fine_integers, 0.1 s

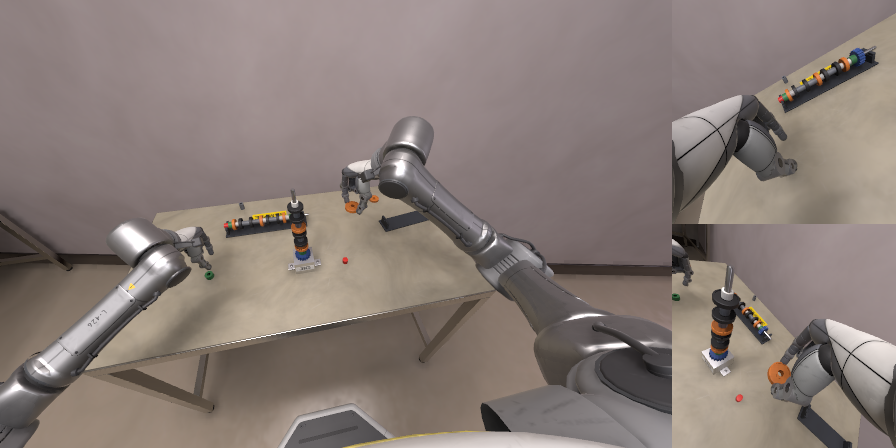R 591 -147 991, -4 8 -100, 92 39 -1, 21, tips 14 25 134, 17 75 135, 7 49 68, -11 46 60. L 597 265 849, -1 -12 -99, -100 -7 2, 21, tips 14 -25 135, 16 -76 136, 7 -47 81, -11 -43 71. Base. Camera 134 -15 1403, 68 -13 -72, -19 -98 0
59116,-14659,99059,-16905,-25593,-654,2087,1434,2472,13393,1677,7498,13538,714,4861,6794,-1074,4636,5995,59651,26472,84924,22289,-20682,1146,2059,1427,-2468,13454,1633,-7628,13562,700,-4665,8062,-1072,-4333,7097,0,0,0

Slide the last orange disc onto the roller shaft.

60444,-10254,102271,-14925,-26716,-676,568,1530,3660,13205,1825,6361,13333,715,4869,6796,-1069,4551,6053,59351,29610,81909,23797,-19535,1072,2074,1409,-2467,13450,1617,-7702,13561,693,-4661,8066,-1075,-4301,7096,9,16,2
